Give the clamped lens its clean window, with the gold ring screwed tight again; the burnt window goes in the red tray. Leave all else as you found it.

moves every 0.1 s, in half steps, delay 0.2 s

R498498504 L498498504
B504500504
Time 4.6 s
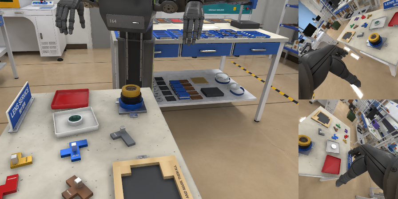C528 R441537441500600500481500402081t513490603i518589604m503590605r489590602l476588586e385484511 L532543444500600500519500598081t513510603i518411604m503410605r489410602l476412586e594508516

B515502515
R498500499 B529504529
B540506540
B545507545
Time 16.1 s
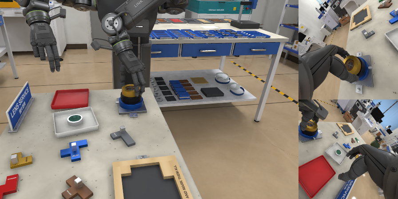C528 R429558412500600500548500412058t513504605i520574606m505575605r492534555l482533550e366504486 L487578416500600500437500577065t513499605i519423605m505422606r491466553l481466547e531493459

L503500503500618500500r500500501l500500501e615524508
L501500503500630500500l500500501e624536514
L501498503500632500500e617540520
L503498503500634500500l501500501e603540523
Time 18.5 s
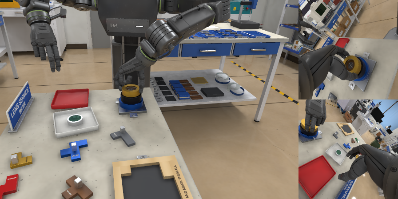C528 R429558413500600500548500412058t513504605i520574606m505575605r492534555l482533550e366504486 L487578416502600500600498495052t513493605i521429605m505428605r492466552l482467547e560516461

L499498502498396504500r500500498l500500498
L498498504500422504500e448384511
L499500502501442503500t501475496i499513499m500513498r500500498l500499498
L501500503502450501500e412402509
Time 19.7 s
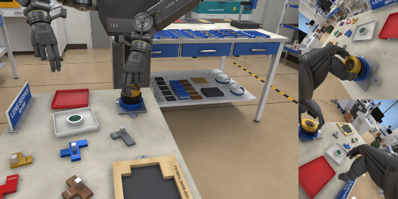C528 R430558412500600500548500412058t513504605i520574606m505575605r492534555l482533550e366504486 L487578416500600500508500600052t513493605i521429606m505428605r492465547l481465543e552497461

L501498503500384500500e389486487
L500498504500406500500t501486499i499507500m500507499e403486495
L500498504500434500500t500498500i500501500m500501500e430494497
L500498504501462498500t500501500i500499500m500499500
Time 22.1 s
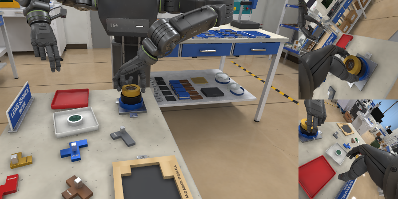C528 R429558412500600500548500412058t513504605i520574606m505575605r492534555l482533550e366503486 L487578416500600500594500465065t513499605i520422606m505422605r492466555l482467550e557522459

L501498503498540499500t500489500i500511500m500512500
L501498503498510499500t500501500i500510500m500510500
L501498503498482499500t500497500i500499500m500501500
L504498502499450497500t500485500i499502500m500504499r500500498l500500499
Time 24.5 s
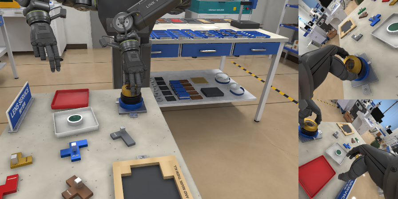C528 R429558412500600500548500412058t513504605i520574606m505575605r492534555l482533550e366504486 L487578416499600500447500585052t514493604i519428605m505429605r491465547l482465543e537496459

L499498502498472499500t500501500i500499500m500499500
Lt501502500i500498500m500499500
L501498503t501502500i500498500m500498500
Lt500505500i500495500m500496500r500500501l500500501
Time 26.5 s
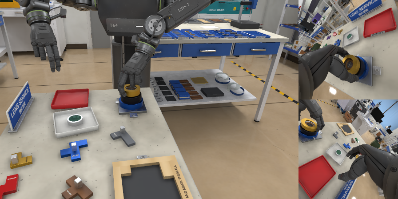C528 R429558412500600500548500412058t513504605i520574606m505575605r492534555l482533550e366503486 L487578416502600500575498566064t513499604i520422605m506422605r491466556l482467550e562500465

L502498501501612503500
L501498503501622503500
L500498504500630504500e444576468
L498498504501622503500
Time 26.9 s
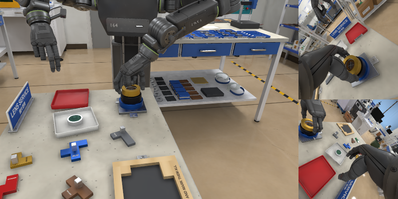C528 R429558412500600500548500412058t513504605i520574606m505575605r492534555l482533550e366503486 L487578416502600500599498510064t513499604i520422605m506422605r491466556l482467550e565516463

L497498503501610503500t500498500i500502500m500502500e410526467
L498498504499582502500t500493500i500508500m500507500e423502473
L501498503498556499500t500488500i500512500m500512500
L501498503498524499500t500488500i500511500m500511500e470486490
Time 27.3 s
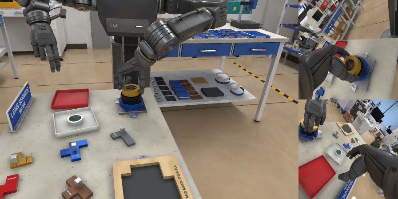C528 R429558412500600500548500412058t513504605i520574606m505575605r492534555l482533550e366504486 L487578416499600501585501447059t513497604i520425605m506425605r491466556l482467550e552523457

L501498503499498497500t499495500i499500500m500500499
L502498501498466499500t500485499i499504500m500503499r500500498l500500498
L502498501498436499500t501475497i499508499m499508498
L502498501498406499500t501475497i499510499m499510498r500500497
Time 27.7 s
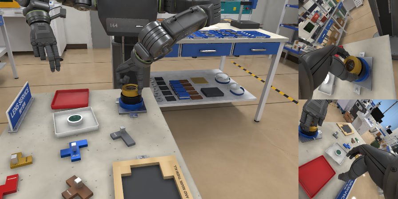C528 R429558412500600500548500412058t513504605i520574606m505575605r492534555l482533550e366503486 L487578416500600500582500443054t513495605i520429605m506428605r491466555l482467550e550520457

L501498503500384500500t501474496i499514499m499513498l501500498
L501498503499372502500r500500498e561434531
L499498502499370502500m500514498r500500498l501500498
L499498502498390504500m500513498r500500498l500500498
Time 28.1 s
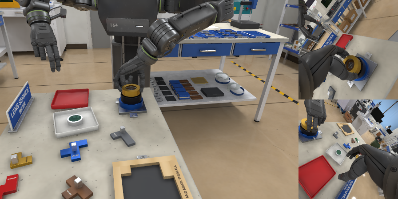C528 R429558413500600500548500412058t513504605i520574606m505575605r492534555l482533550e366503486 L487578416502600500600498502052t513493605i520429605m505428605r492466552l483467547e563515462

L498498504498418504500e454382511
L499498502501440503500r500500498l500500498
L501498503502448501500e406392509
L503500503503450499500e428428507
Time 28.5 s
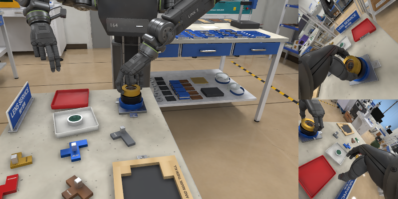C528 R429558412500600500548500412058t513504605i520574606m505575605r492534555l482533550e366504486 L487578416500600499584500554052t512494605i520430605m505429605r492466550l482467545e558495465

L501502507503438499500t503474496r500499498l500499499e486492498
L500502504500412500500e541566484
L502498501497386501500e538590475
L504498500495368502500
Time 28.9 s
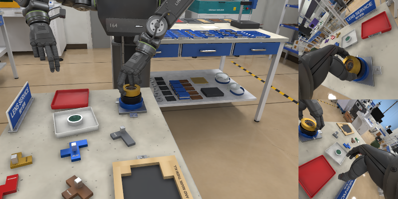C528 R429558412501600500548500412058t513504605i520574606m505575605r492534555l482533550e366503486 L487578416501600501561498580052t509492604i520429605m505427605r492466548l482466544e553489465

L503498499497364501500e444538468
L501498503498364499500e406510470
L501498503500370500500e385488479
L501498503500382500500e389486487
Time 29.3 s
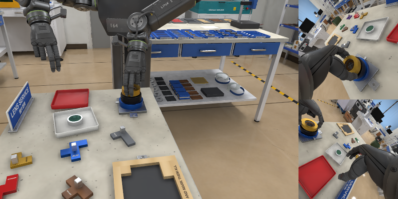C528 R429558412500600500548500412058t513504605i520574606m505575605r492534555l482533550e366504486 L487578416500600500479500598052t513493605i521429606m505428605r492466548l482466543e548497460

L500498504500404500500t502486499i499508500m500508499e403486495
L502498505501434498500t500499500i500501500m500501500e429490499
L502498505501464498500t500501500i500499500m500499500
L502500505501490498500t500501500i500499500m500499500
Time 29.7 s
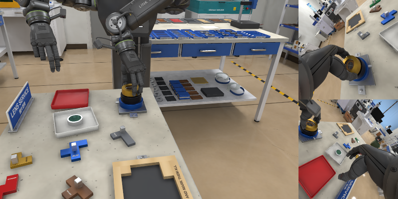C528 R429558412500600500548500412058t513504605i520574606m505575605r492534555l482533550e366504486 L487578416500600499433500574054t513494605i521428606m505427606r492466548l482466543e532494459

L500500504500518500500t500502500i500498500m500498500
L501500503500552500500t500502500i500498500m500498500
L503498503500582500500t500506500i499494500m500495500r500500502l500500501
L503498503502608501500t500504500i499495500r500499504l500501503e598510508
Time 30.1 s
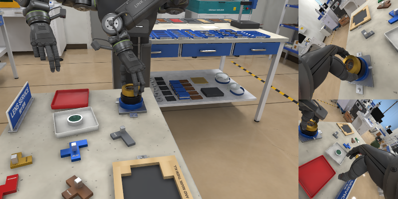C528 R429558412500600500548500412058t513504605i520574606m505575605r492534555l482533550e366503486 L487578416500600500439501579058t512496605i521426606m505425606r492466548l482466543e532493459

L503498503502622501500i499498500m500498500r500501505e618524512
L503500503500630500500m500501500r500500502l501502503e628542516
L504498502499632502500r500500502l500501504
L503500503500632500500t500499500r500500502l500500503e592534523
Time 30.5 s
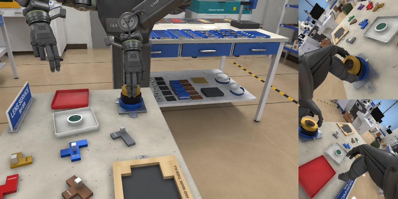C528 R429558412500600500548500412058t513504605i520574606m505575605r492534555l482533550e366504486 L487578416501600501502499600065t512500605i520422606m505422606r492466552l482467547e549496461

L504498502501626503500r500501502
L502498501499614502500r500500502e541526510
L502496496498600504500
L500496496498598504500r500500501
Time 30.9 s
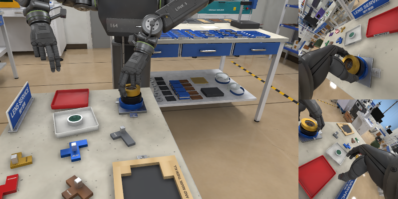C528 R429558412500600500548500412058t513504605i520574606m505575605r492534555l482533550e366504486 L487578417502600501569498572064t512499605i520422606m505422606r492466554l482467550e562499465

L501496498501606503500
L502498501501618503500
L501498503501626503500e459590473
L498498504500628504500
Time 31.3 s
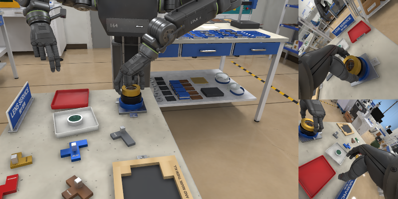C528 R429558412500600500548500412058t513504605i520574606m505575605r492534555l482533550e366503486 L487578416502600500598498520064t512499605i520422606m505422606r492466555l482467550e565514463

L498498504501618503500e414536467
L498498504499598502500t500496500i500503500m500504500e413512469
L500500504500568500500t500490500i500508500m500510500e431492478
L501498503498538499500t500488500i500510500m500512500
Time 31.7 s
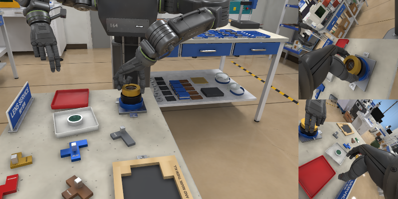C528 R429558412500600500548500412058t513504605i520574606m505575605r492534555l482533550e366503486 L487578416500600500588500452063t513498605i520423606m505423606r492466555l482467550e553522458

L501498503498510499500t500501500i500510500m500507500
Re501502498 L501498503498482499500t500497500i500499500m500502499e510490502
L502498501498452499500t500486499i500502499m500506498r500500498l500500499
L504498502498422499500t501475497i499506499m500509497l501500498
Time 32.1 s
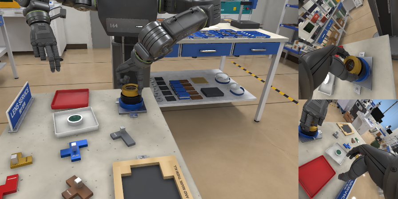C528 R429558412500600500548500412058t513504605i520574606m505575605r492534555l482533550e366504486 L487578416500600500581500441055t513497605i520430606m505430606r492466555l482467550e550521457

L502498501500394500500t502473496i499509499m500512497r500500497
L501498503500378500500t502473496i499512499m500514497l501499498
L501498503499370502500m500515497r500500498l501500498e546420530
L498498504499378502500r500500498l500500498
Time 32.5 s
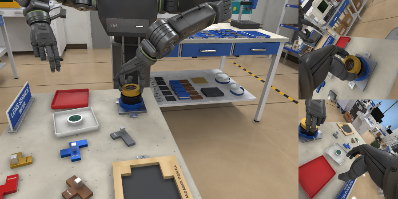C528 R429558412500600500548500412058t513504605i520574606m505575605r492534555l482533550e366504486 L487578416501600500600499491052t513493604i520428605m505429605r492466553l483467548e561516461

L500498504498402504500r500500498l500500498
L498498504498428504500e442382511
L498498504499444502500r500500498l500500498
L500498504500450500500e410404508
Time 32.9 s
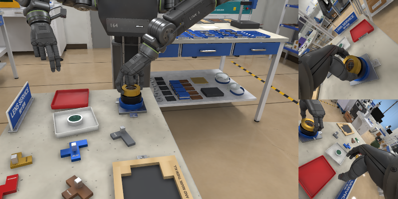C528 R429558412500600500548500412058t513504605i520574606m505575605r492534555l482533550e366504486 L487578416500600500586500551052t512494604i520429605m505429605r492466550l482467545e560497464

L502500505501450498500e455456505
L500502506501428498500t504473496r499499499l500499499e521534491
L500500504498400499500e548586479
L502498501497376501500t507474496m500516497
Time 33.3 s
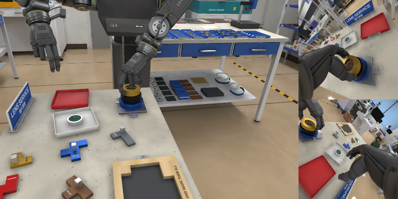C528 R429558412501600500548500412058t513504605i520574606m505575605r492534555l482533550e366504486 L487578416501600501566499575052t509493604i520429605m505428605r492466549l482467544e552487466

L503498499496366500500
L499498502498366499500t506475496i498513499r500499499l500499499e420520469
L498498504499368497500e391496475
L498498504499378497500e384486483
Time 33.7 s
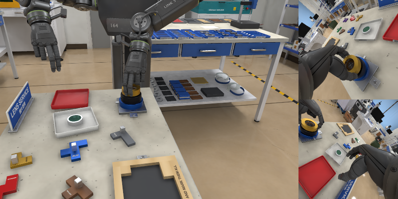C528 R429558413500600500548500412058t513504605i520574606m505575605r492534555l482533550e366504486 L487578416499600500488499599052t514493605i520428605m505429605r491465548l482465543e550497461

L498498504499392497500t502479497i499510499m500512498e392486490
L498498504499420497500t500492500i500504500m500505500e413488497
L499498502499448497500t499500500i500499500m500499500e435488501
L499498502498472499500t500501500i500499500m500499500
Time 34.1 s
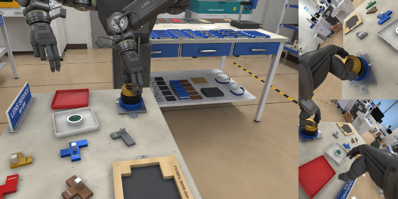C528 R429558412500600500548500412058t513504605i520574606m505575605r492534555l482533550e366504486 L487578416500600500434500575053t513494605i520428605m505428605r491465547l482465542e533495459

Lt501502500i500499500m500499500
L501500503500496500500t501502500i500498500m500498500
Lt500506500i500495500m500496500r500501501l500501501
Lt500505500i500495500m500495500r500500503
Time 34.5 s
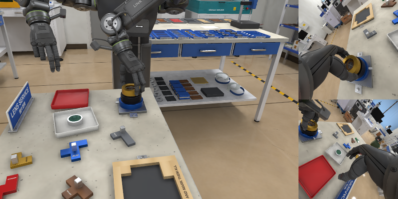C528 R429558412500600500548500412058t513504605i520574606m505575605r492534555l482533550e366504486 L487578416500600499428500570057t513496605i520426605m505426605r491465547l482465542e529493459

Lt500503500i500498500m500497500r500501503l500501503
L501498503500508500500r500501506
L501498503500516500500t499499500m501501500l501501505
L504498502500542500500e521486507
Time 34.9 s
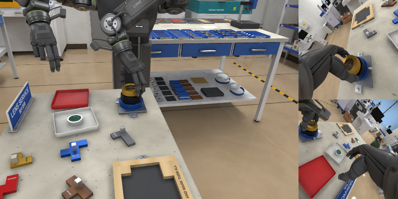C528 R429558412500600500548500412058t513504605i520574606m505575605r492534555l482533550e366504486 L487578416500600500429500570066t513500605i520422605m505422605r492466551l481466545e529494459

L504498502500566500500r500500502l501501503e550492505
L504498502500596500500e584502506
L503498503500616500500l500500501e614526506
L503500503500628500500l500500501e632544511
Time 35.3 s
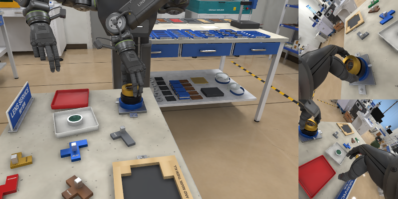C528 R429558412501600500548500412058t513504605i520574606m505575605r492534555l482533550e366504486 L487578416500600500456500590065t512499605i520422605m506422605r492467555l482467549e536492460

L503500503500632500500
L503500503500632500500e608542522
L503498503502632501500
L502498501501622503500
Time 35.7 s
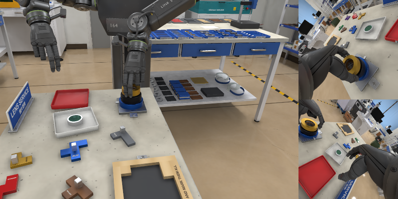C528 R429558412500600500548500412058t513504605i520574606m505575605r492534555l482533550e366504486 L487578416501600501530499595065t512499605i520422605m506422605r492466555l482467550e556498463

L501496498498608504500e534528507
L500496496498598504500
L501498498498600504500
L502498501501610503500
